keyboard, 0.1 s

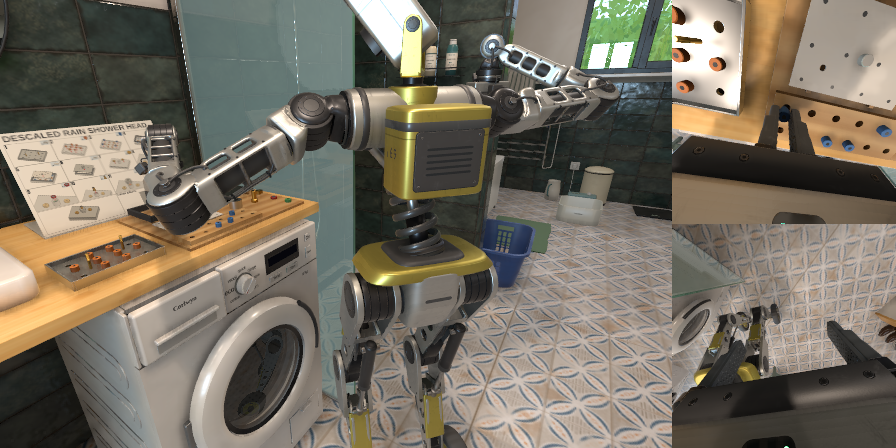R 429 127 1073, 0 100 0, 97 0 25, 110. L -404 317 830, -1 100 0, 56 0 83, 14. Base. Camera 1257, -1 37 93, 100 2 0

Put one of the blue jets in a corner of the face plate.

L> a13 r10 s10 x14
